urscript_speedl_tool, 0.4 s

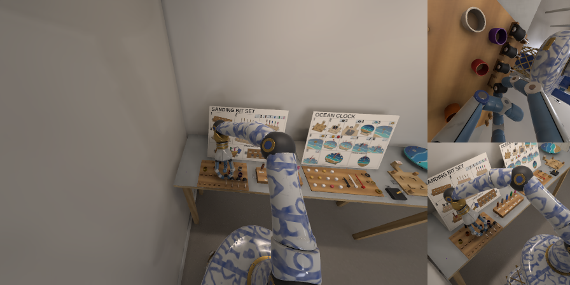R 64 654 386, 13 80 -59, -20 -56 -81, 24, tips 0 29 102, 14 6 146, -15 7 147. Base. Camera 1541, 0 72 69, 100 0 0

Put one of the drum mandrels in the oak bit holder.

speedl(in_tool([0.095, 0.016, -0.030, 0.44, 0.01, 0.43]), a=5)
rq_move(238)
set_thumb([0.000, 0.000, 0.000])
set_index([0.000, 0.000, 0.000])
set_middle([0.000, 0.000, 0.000])
set_base([0.000, 0.000, 0.000])
